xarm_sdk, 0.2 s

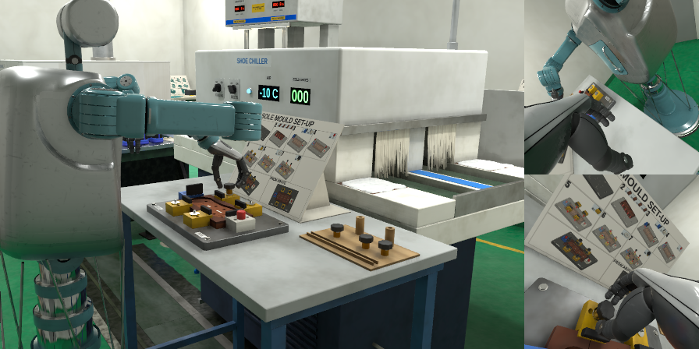R 480 -40 83, 0 0 -100, 95 -32 0, 38, tips 14 20 124, 24 74 125, 7 74 125. L 315 321 153, 0 0 -100, 18 98 0, 64, tips 15 -7 124, 21 -87 126, 4 -86 125. Base. Camera -230 -1279 442, 54 81 -23, 83 -55 1
right.set_servo_cartesian([479.8, -39.9, 83.4, 179.9, -0.1, 71.4])
right.set_gripper_position(341)
right.move_thumb(14.3, 20.2, 124.1)
right.move_index(24.5, 73.7, 125.4)
right.move_middle(6.5, 73.6, 125.3)
left.set_servo_cartesian([315.3, 321.0, 152.8, -179.9, -0.1, 169.9])
left.set_gripper_position(570)
left.move_thumb(15.0, -6.9, 124.4)
left.move_index(21.1, -86.6, 125.7)
left.move_middle(3.9, -86.1, 125.2)
base.move(0.0, 0.0, 0.0)

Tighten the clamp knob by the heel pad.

right.set_servo_cartesian([479.9, -39.7, 83.4, 179.9, -0.1, 88.4])
right.set_gripper_position(343)
right.move_thumb(14.6, 19.9, 124.1)
right.move_index(23.7, 73.6, 125.3)
right.move_middle(6.5, 73.8, 125.3)
left.set_servo_cartesian([315.2, 320.8, 153.0, -179.9, -0.1, 169.9])
left.set_gripper_position(572)
left.move_index(21.2, -87.0, 125.8)
left.move_middle(3.9, -85.7, 125.3)
base.move(0.1, 0.1, 0.0)
